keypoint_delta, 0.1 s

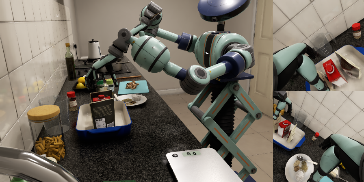R -8 161 1242, 0 100 0, -99 0 -16, 96, tips 15 -12 123, 21 106 124, 4 106 125, -13 107 122. L -153 261 950, -1 100 1, 99 1 16, 96, tips 15 8 124, 24 -102 125, 6 -102 125, -10 -40 66. Camera 452, -2 29 96, 100 5 0

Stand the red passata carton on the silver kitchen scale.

R500500499 L484516508505500500497500497t500500500i500499500m500500500r500501501
